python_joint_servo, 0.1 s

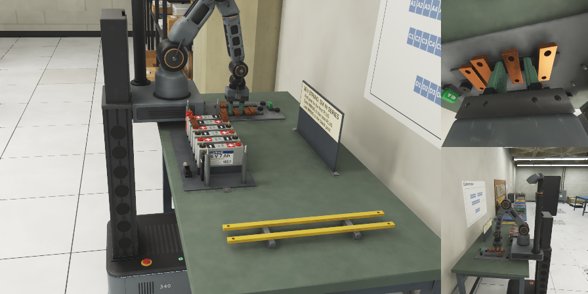R joints -3 28 140 0 12 93, 342 15 30, 0 0 -100, -100 1 0, 32. Torso joints 579. Base. Camera -141 -1825 739, 20 88 -42, 98 -21 4
arm.servo_j([-0.051, 0.495, 2.446, 0.003, 0.205, 1.629])
arm.gripper.move(0.032)
torso.move(0.579)
base.move(0.000, 0.000, 0.000)

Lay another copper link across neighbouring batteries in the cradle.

arm.gripper.move(0.000)
